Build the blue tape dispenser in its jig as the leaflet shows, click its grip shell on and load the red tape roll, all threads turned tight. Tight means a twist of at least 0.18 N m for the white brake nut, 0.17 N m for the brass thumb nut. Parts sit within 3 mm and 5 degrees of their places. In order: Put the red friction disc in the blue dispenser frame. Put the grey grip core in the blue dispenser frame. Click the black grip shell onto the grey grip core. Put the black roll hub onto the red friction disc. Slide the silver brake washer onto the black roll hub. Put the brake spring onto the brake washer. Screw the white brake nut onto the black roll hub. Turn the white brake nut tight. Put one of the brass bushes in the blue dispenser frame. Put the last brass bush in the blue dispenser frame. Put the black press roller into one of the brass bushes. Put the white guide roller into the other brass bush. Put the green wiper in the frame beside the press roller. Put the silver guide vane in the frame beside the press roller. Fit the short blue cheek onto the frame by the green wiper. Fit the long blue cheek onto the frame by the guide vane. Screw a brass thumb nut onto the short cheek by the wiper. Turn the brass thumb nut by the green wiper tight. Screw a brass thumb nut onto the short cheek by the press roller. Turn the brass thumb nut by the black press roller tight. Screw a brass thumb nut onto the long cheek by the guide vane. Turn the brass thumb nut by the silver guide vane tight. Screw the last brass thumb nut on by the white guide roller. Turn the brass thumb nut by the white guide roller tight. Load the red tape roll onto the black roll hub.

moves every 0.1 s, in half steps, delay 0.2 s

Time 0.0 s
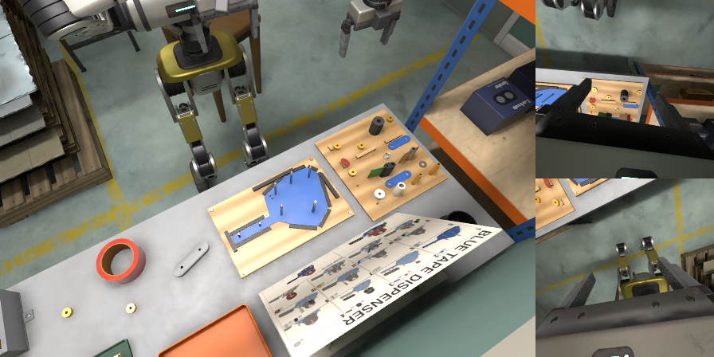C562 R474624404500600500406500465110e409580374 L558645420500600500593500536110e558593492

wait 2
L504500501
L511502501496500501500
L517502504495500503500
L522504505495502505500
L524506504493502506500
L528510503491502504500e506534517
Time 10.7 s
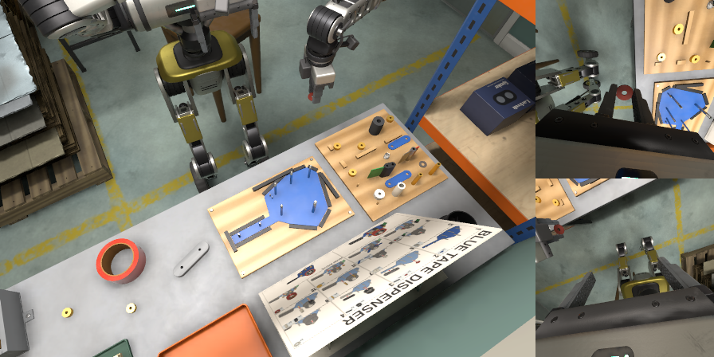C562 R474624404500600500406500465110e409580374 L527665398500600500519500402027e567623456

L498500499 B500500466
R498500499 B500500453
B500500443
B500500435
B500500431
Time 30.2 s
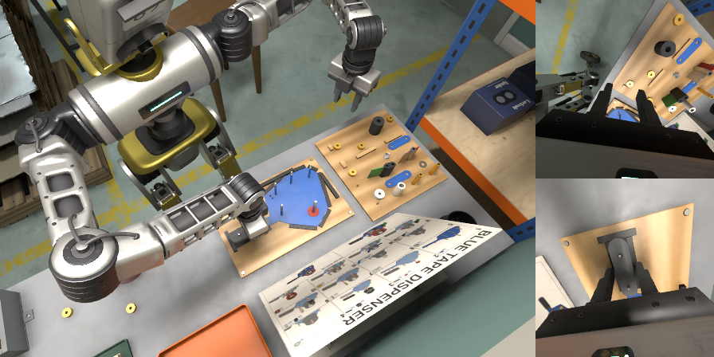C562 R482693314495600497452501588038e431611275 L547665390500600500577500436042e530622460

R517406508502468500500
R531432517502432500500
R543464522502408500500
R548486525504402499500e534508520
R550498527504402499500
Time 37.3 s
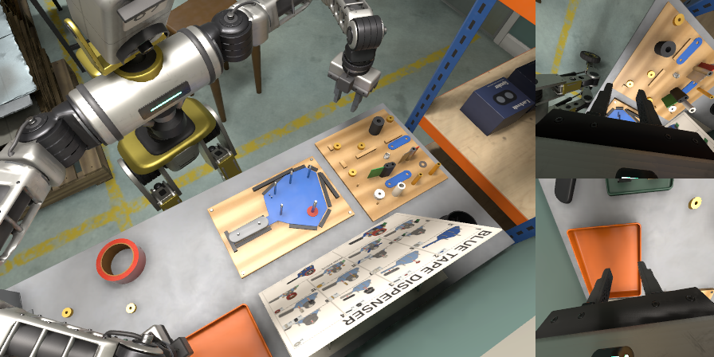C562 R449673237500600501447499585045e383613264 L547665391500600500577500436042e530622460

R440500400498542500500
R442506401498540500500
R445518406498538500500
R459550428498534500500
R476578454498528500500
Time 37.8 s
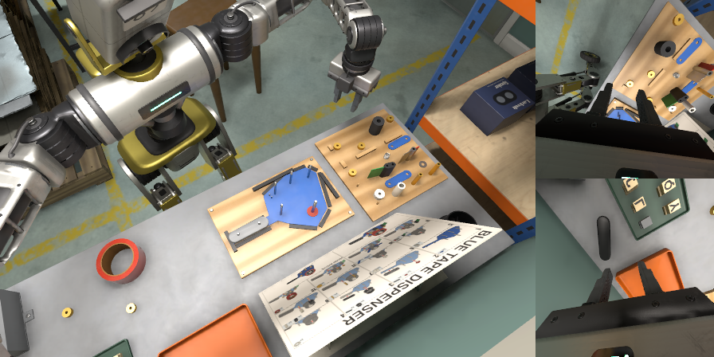C562 R432674209500600501486499599045e386616263 L547665390500600500577500436042e530622460

R490578478498520500500
R498562492498514500500
R504548499503508503500
R504538499
R501526504
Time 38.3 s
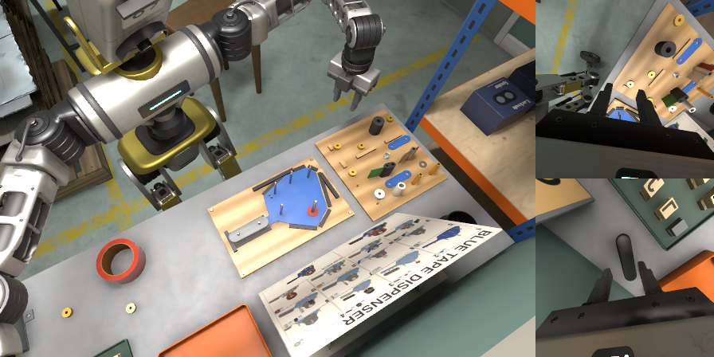C562 R427690201502600498506502600045e389625263 L546665391500600500577500436042e530622460

R500518506
hold
hold
hold
R504518509509502510500
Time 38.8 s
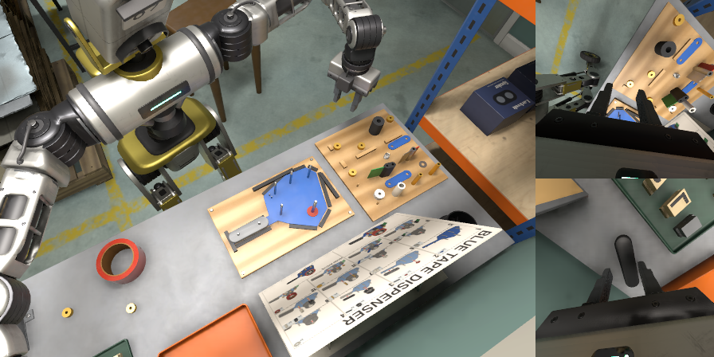C562 R427693201503600497506503600045e389626263 L546665391500600500577500436042e530622460

R505530513511504512500
R505534511
R500532508
R500522506509502510500
hold
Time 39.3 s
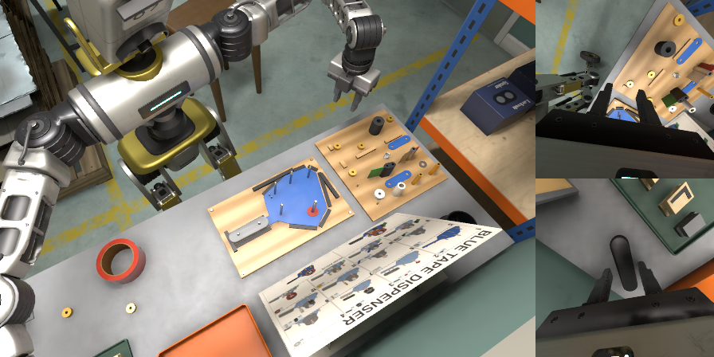C562 R428698202502600498507502600045e391629263 L546665391500600500577500436042e530622460

hold
hold
R499504504508502508472
hold
hold
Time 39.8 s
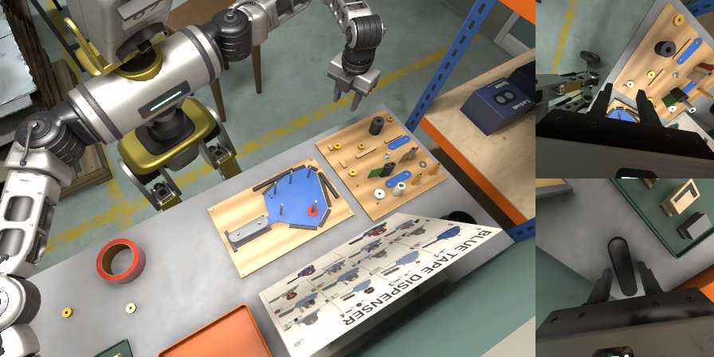C562 R428700202502600499506501600031e391629263 L546665391500600500577500436042e530622460

hold
R499492502
R500472502
R505438505
R517398512e500444500 Le500498500
R525400535505500503500
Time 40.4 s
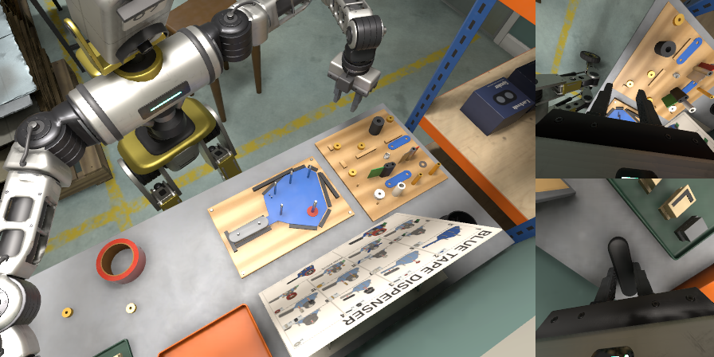C562 R427697203499600500505500600029e390626263 L546665390500600500577500436042e530622460

R537434567505494503500
R543470588502490501500
R548486599502486500500
R552494607502484500500
R552496609502484500500
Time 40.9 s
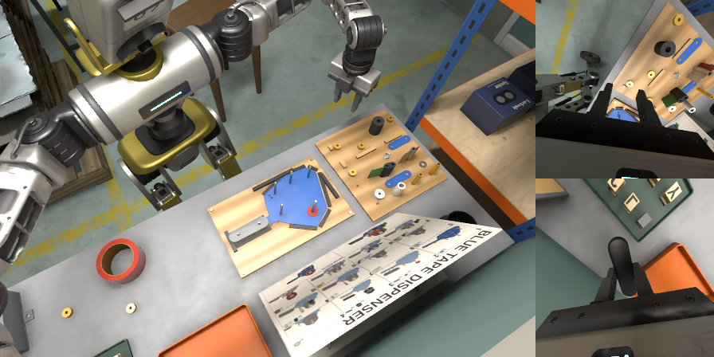C562 R437680218497600502501498600029e383616263 L547665390500600500577500436042e530622460

R552496609502484500500
R552496609502482500500e515484500
R554496608502480500500
R554498608502480500500
R552498609500482500500 L500500500
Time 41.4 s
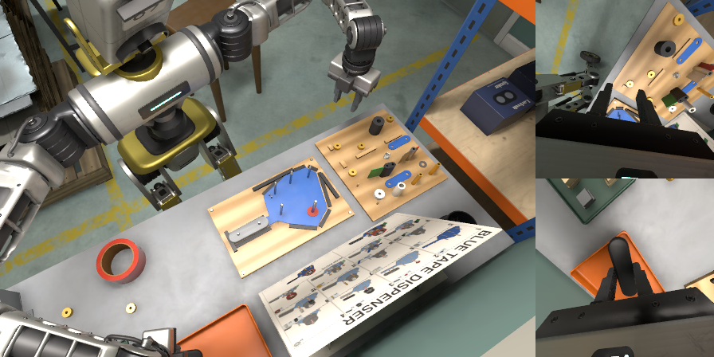C562 R451679248496600502484497599029e385613263 L547665390500600500577500436042e530622460

R550498607500482500500
R552498607502482500500
R552498607502482500500
R552500607502482500500e578488513
R552498607502484500500
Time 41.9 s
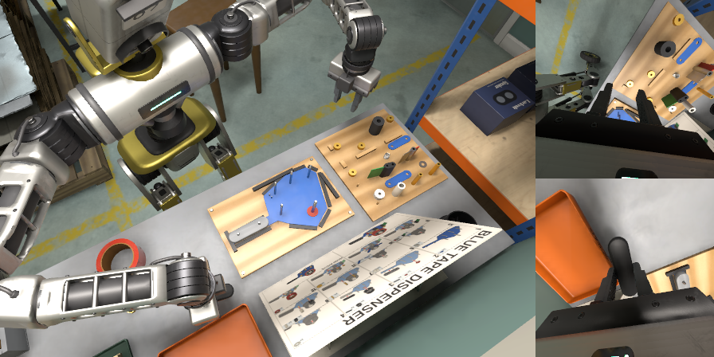C562 R466679278495600502467497594029e400611264 L547665390500600500577500436042e530622460

R551498605500486500500
R551500603500486500500
R545506590500488500500
R531516564502492500500
R516522537
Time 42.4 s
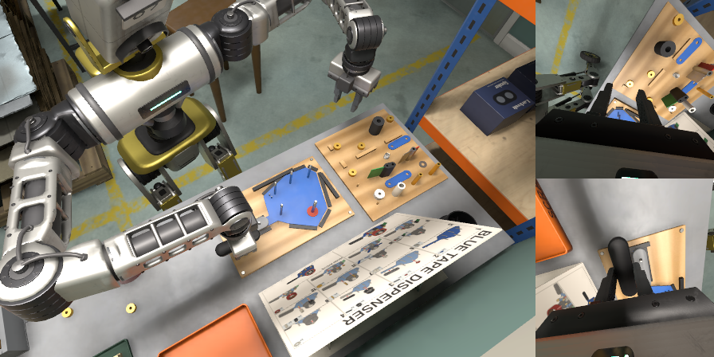C562 R479679304495600501455497589029e420610270 L547665390500600500577500436042e530622460

R505524513
R502520501
R500512500
R500506500
hold
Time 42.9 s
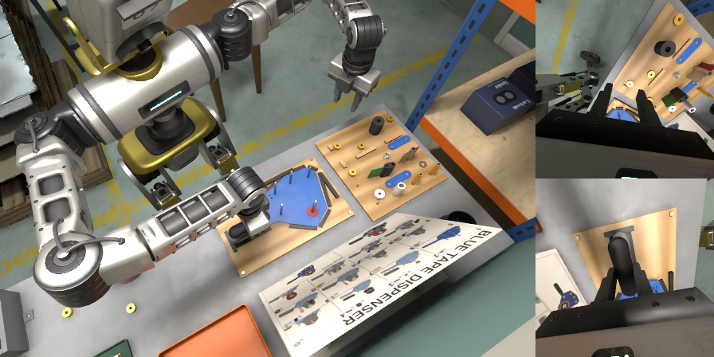C562 R483684314495600502451496587029e428613273 L547665390500600500577500436042e530622460

hold
R500500500
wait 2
R498502500
R496506501498500499500
R496508501
R494508501498498499500
